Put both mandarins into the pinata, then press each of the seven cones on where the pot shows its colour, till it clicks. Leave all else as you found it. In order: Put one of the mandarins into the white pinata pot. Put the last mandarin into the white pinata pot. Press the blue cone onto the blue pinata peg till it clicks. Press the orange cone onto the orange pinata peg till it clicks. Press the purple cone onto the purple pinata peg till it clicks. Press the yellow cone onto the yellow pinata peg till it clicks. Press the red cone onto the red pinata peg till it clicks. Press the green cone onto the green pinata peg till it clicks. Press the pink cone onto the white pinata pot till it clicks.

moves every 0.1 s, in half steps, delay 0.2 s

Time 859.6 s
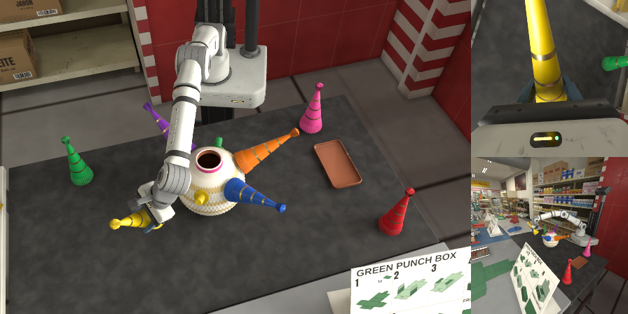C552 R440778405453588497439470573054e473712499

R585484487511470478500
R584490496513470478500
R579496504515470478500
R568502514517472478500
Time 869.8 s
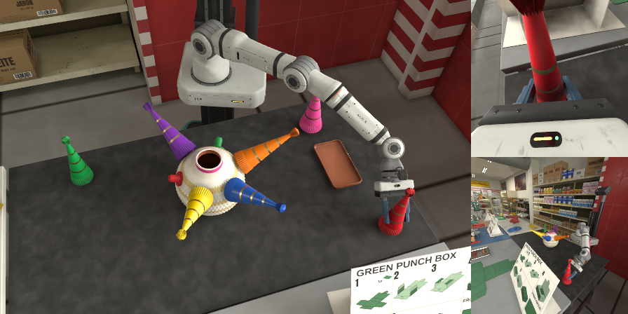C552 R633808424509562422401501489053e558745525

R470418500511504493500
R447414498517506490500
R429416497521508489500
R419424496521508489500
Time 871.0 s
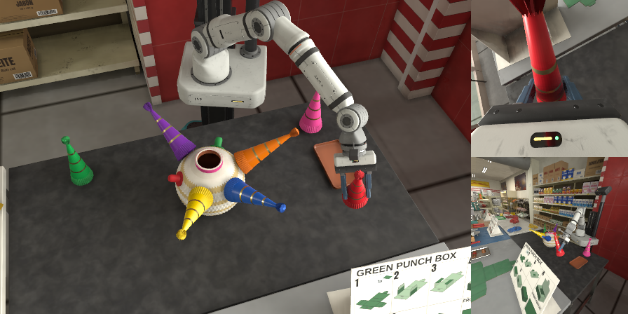C552 R590769423514580442402521505053e529695526

R396458505511508491500
R396460507511508491500
R396464507511508491500
R394466507509508491500
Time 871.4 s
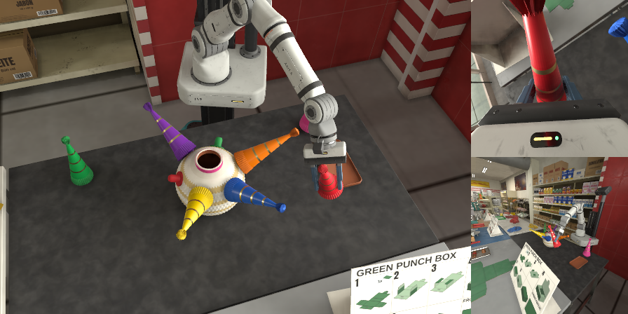C552 R568760424517583448405528513053e515683530

R394466507509508489500
R394468509509508489500
R392474509507508489500
R390478510507510489500
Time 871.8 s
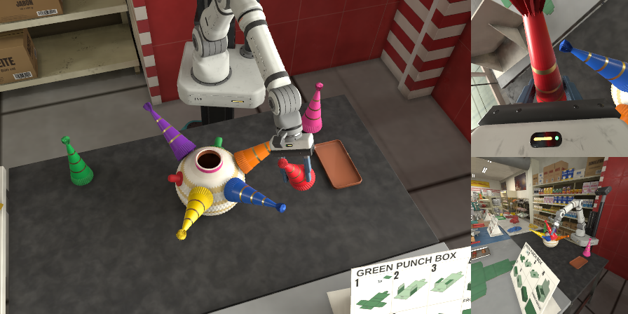C552 R543752425522585453409535521053e499674537

R390480510507510489500
R390486508507508489500
R390492506507508489500
R390498506505508489500
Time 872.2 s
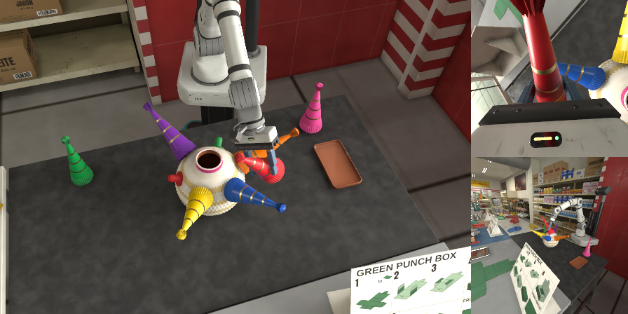C552 R519748427526585455414542529053e488670541

R390502506505508489500
R390508506505508489500
R390514504503508490500
R392518505503508490500
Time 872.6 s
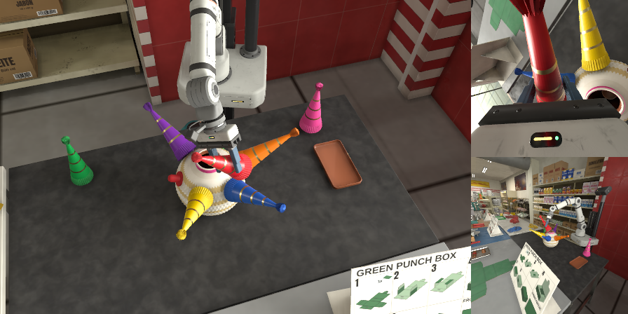C552 R498748428531585457419547535053e481669542

R392520507502510488500
R392524507502510488500
R394528507501510488500
R397534511500510486500
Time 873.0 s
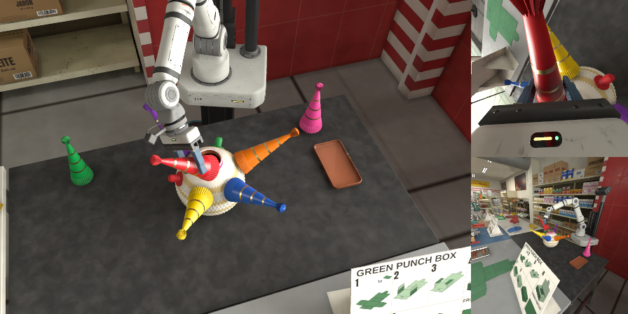C552 R475752429535582456426554541053e472670541

R399540514500510486500
R403550518500508486500
R416562524500508484500
R431570529502510484500
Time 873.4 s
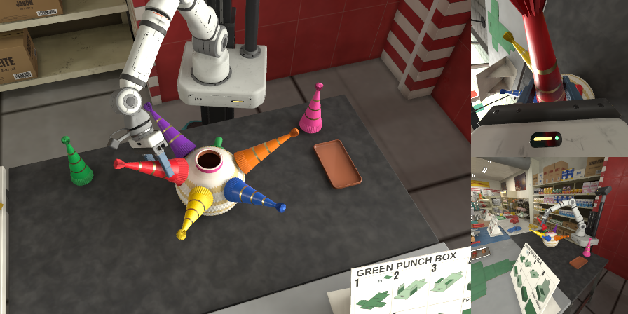C552 R450761432542578453436562546053e458675537

R457564525502508486500
R478548519501504490500
R493526511
hold
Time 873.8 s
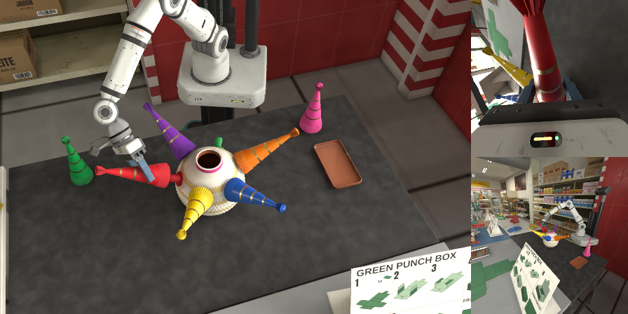C552 R440774437547574452446568550053e450680534

R500500500
hold
R502500500
R508504499
R514508498500502498500
